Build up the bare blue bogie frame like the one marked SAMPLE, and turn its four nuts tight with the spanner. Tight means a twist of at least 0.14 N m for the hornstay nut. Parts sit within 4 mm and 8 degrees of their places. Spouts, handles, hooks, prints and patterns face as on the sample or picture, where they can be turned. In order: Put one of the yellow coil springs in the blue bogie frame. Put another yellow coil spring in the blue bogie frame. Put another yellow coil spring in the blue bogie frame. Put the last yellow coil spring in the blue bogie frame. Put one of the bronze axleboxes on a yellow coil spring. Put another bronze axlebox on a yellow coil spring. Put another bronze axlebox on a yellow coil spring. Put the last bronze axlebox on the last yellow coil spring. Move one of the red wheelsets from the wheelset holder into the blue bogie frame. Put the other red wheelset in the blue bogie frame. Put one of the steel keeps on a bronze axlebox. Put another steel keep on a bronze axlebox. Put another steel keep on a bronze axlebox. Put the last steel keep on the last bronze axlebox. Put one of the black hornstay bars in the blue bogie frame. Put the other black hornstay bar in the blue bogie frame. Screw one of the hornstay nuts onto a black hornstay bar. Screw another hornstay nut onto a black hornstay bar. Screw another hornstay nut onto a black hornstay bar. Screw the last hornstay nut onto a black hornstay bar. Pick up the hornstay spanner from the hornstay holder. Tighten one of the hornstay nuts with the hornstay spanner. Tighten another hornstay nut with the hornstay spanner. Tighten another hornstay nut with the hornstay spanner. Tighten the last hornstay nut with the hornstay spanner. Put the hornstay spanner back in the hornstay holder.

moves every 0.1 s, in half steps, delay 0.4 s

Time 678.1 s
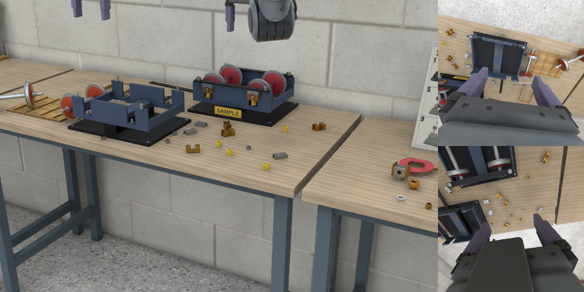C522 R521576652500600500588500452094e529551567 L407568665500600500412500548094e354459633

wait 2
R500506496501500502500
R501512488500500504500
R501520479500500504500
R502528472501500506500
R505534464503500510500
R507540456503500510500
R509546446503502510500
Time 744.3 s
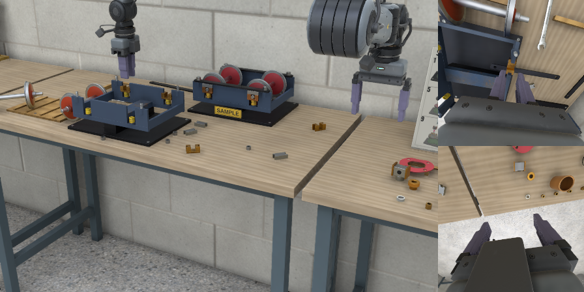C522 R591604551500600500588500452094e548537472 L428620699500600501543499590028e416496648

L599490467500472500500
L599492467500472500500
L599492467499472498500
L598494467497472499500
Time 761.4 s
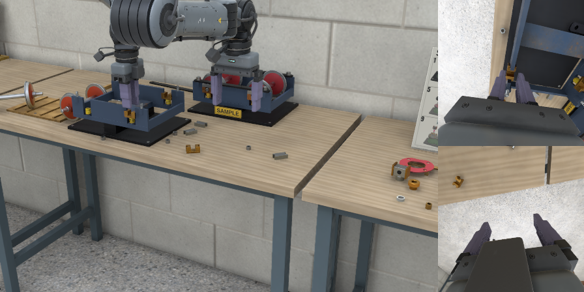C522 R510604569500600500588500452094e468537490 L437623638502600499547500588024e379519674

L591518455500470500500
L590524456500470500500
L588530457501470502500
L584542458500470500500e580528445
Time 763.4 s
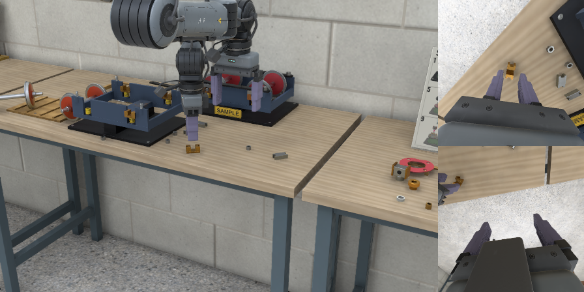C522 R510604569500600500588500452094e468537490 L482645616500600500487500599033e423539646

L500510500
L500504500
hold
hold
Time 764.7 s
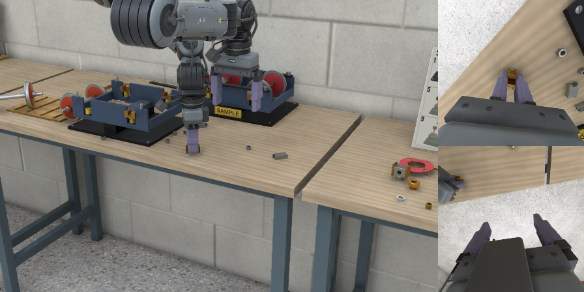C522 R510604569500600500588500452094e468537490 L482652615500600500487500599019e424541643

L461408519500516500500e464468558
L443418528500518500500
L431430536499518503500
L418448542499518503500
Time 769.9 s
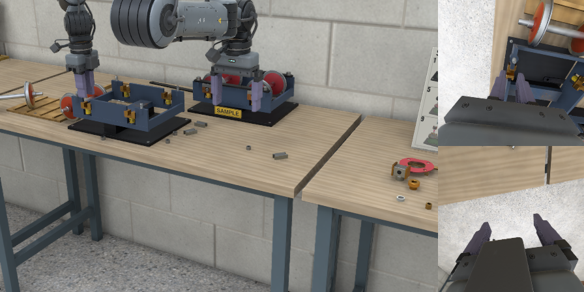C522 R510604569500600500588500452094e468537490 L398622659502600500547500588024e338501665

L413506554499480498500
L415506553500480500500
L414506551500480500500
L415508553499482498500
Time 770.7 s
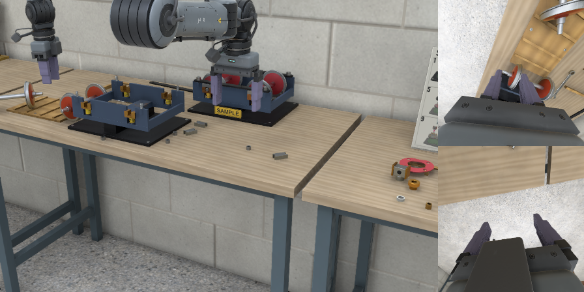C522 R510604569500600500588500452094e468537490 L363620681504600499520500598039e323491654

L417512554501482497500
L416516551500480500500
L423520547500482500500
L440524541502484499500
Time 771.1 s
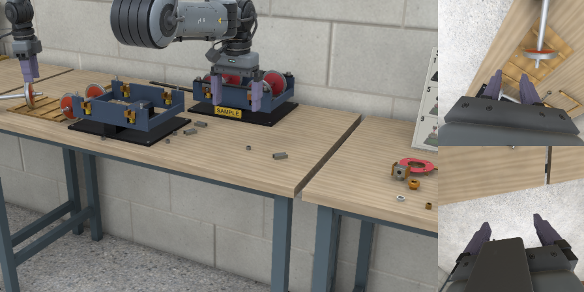C522 R510604569500600500588500452094e468537490 L344622693505600500506500600039e323491655

L459526525502490499500
L482522509500496500500
L496516502
L501512502
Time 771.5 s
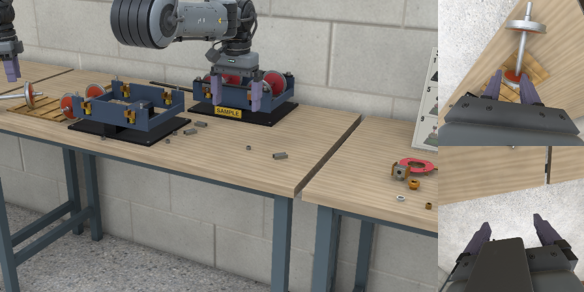C522 R510604569500600500588500452094e468537490 L326627705507600501491500600039e328497658

L498508501
hold
L500502500
hold
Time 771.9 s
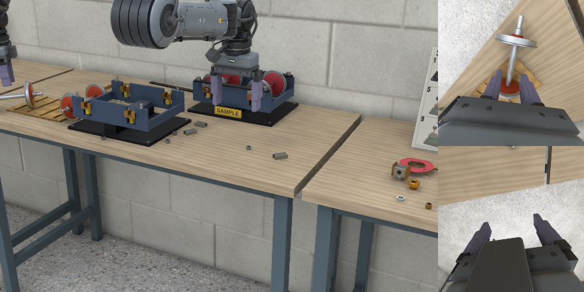C522 R510604569500600500588500452094e468537490 L323630707507600500489500599039e331501659

hold
hold
L499514498
L499532498
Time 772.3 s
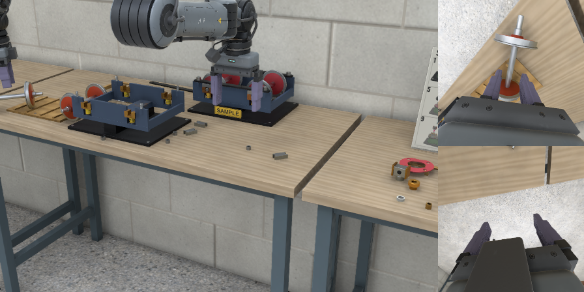C522 R510604569500600500588500452094e468537490 L323631707507600501489500599039e331502659

L501546497
L500548500
L500538500501500502500
L499524498501500502468
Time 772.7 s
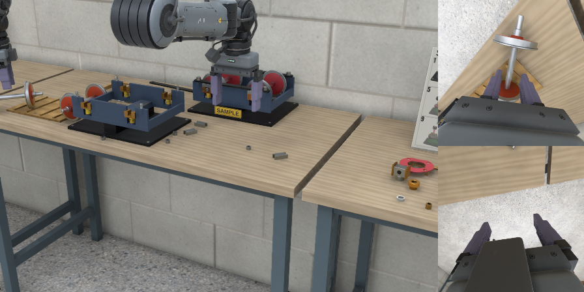C522 R510604569500600500588500452094e468537490 L323635706507600501489500599039e333505660

L500512500
hold
L501502502
hold
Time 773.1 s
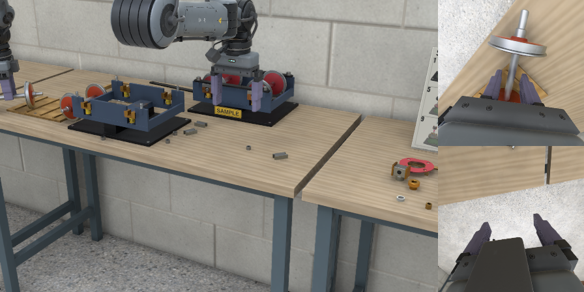C522 R510604569500600500588500452094e468537490 L323643706507600501489500599039e339513660

hold
hold
hold
hold
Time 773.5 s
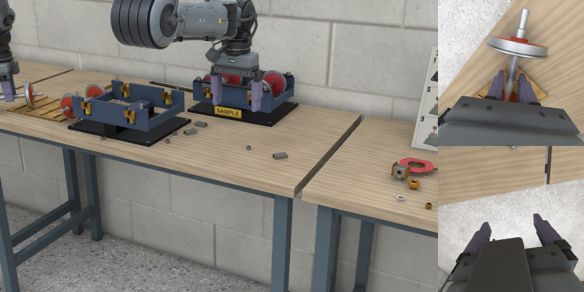C522 R510604569500600500588500452094e468537490 L323644706507600501489500599016e340514660

L500482500
L502464499500498500500
L520436499500488500500
L542410495501478502500
L572414487500474500500e447414484
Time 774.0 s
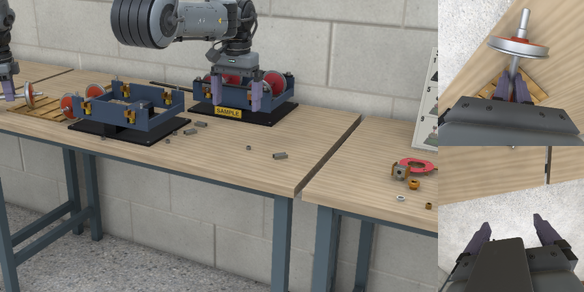C522 R511604569500600500588500452094e468537490 L324643706507600501489500599015e339513660

L588434479499472498500e466438486
L599450474499472498500
L599454475500474500500
L599458475498474501500
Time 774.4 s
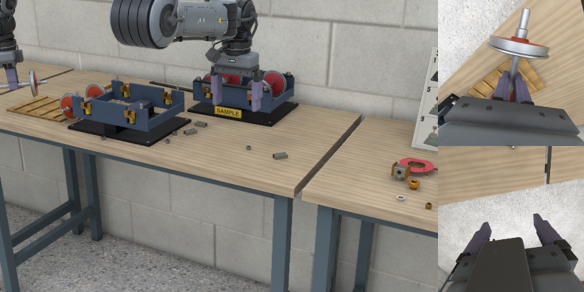C522 R510604569500600500588500452094e468537490 L333629703504600502475500597015e328497658

L602462476498472501500
L603466474500472500500
L603466474500474500500
L603468474498474501500
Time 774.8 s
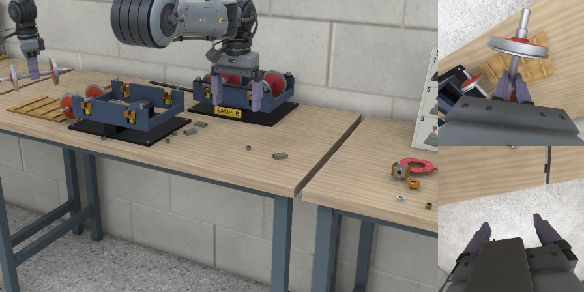C522 R510604569500600500588500452094e468537490 L354620697503600502454500589015e325492657

L605472473498472501500
L607478472498472501500e545520536
L604486471498474501500e553524539
L603498474500474500500e560534535
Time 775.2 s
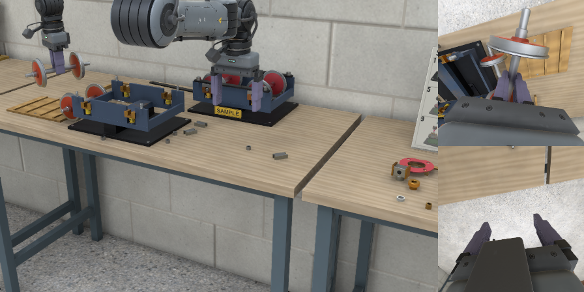C522 R510604569500600500588500452094e468537490 L377615690501600502436499577015e329494660

L597514475497474499500e570542533
L574536479497476499500e565544524
L546548489500480500500e551540513
L517538494500488500500e529528504
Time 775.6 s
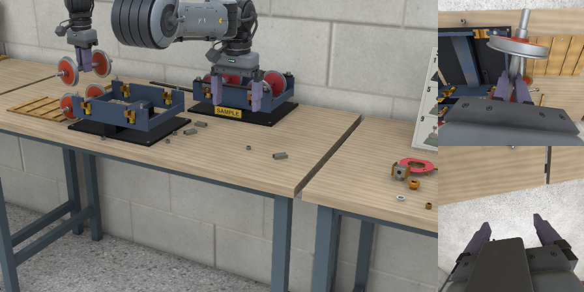C522 R510604569500600500588500452094e469537490 L400613683500600501421499561015e341500668

L503518501e511514499
L497504504e504504498
L499498503e502502499
L501496502e503500501
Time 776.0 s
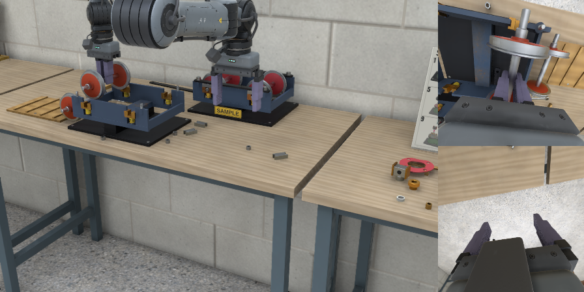C522 R511604569500600500588500452094e469537490 L412624679500600500413500549015e352509671

Le501500502
hold
hold
hold
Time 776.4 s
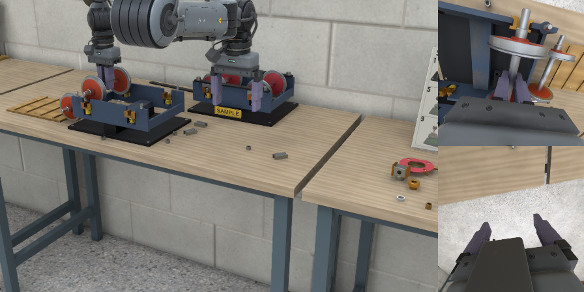C522 R510604569500600500588500452094e468537490 L411626679500600500413500549015e353511671

hold
hold
L497490504
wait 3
L502496504
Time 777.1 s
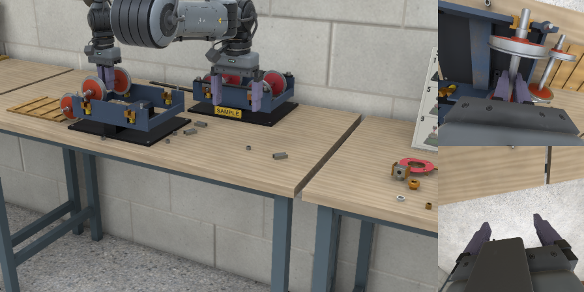C522 R510604569500600500588500452094e468537490 L411626680500600500413500549015e353510671

L502500504500498500500
L501510502
L499518503
L498520501
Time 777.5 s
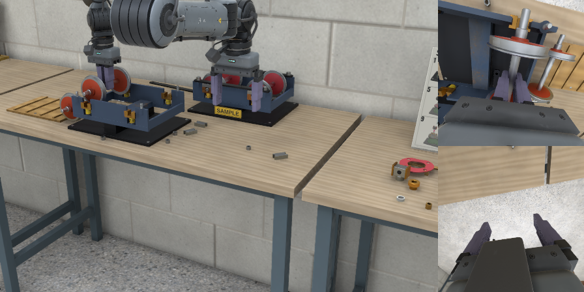C522 R510604569500600500588500452094e468537490 L411626680500600500413500549015e353511671

L499518503
L499512503
L499504503
hold
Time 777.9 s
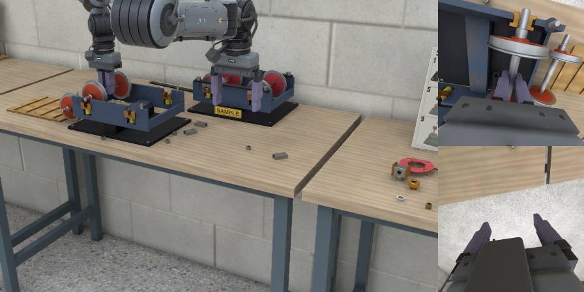C522 R510604569500600500588500452094e468537490 L411632680500600500412500548015e355513670

L499492503
hold
hold
L499500503500500500517
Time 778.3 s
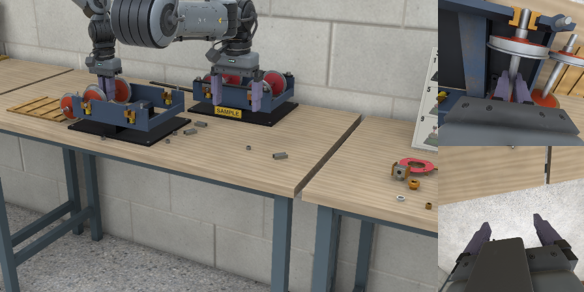C522 R510604569500600500588500452094e468537490 L411635680500600500412500548015e356515670

hold
hold
hold
hold
L498500496
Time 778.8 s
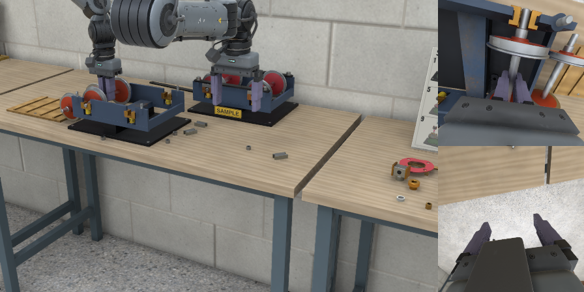C522 R510604569500600500588500452094e468537490 L411635680500600500412500548015e356515670

L498484496
L499454498
L492440506500500500507e477464507
L478448515
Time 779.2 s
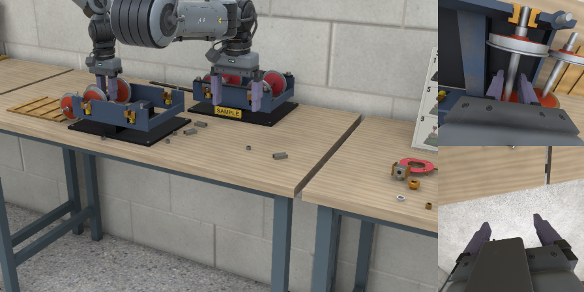C522 R510604569500600500588500452094e468537490 L411635680500600500412500548032e356515670

L461466524
L442484535
L429498542
L428510544
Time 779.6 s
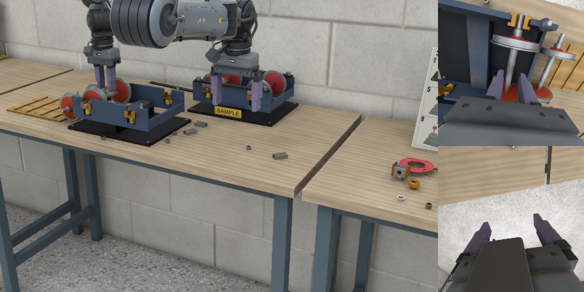C522 R510604569500600500588500452094e468537490 L409624682500600500412500548032e351509671

L437524540
L455536527
L474538515
L490528507
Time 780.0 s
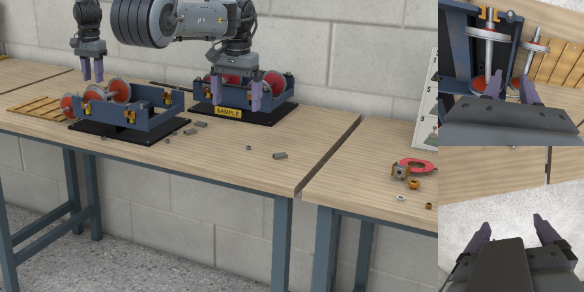C522 R510604569500600500588500452094e468537490 L393624692500600500412500548039e343504668

L498518501
L500510500e507500505
L500506500
L501502502
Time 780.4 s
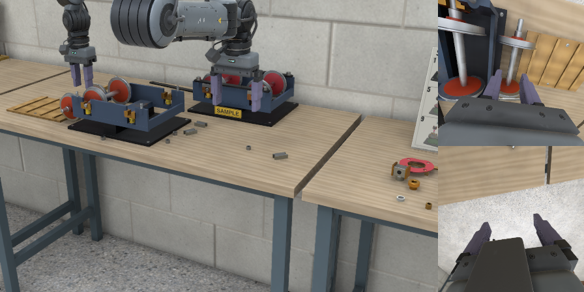C522 R510604569500600500588500452094e468537490 L389630695500600500413500548039e344507667

L500502500
hold
hold
hold
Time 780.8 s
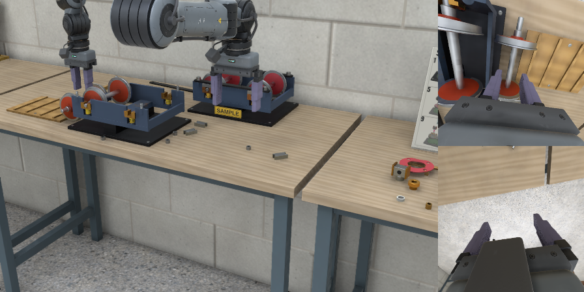C522 R510604569500600500588500452094e468537490 L389632695500600500412500548039e345507668

hold
L501500497
hold
hold
L500500500
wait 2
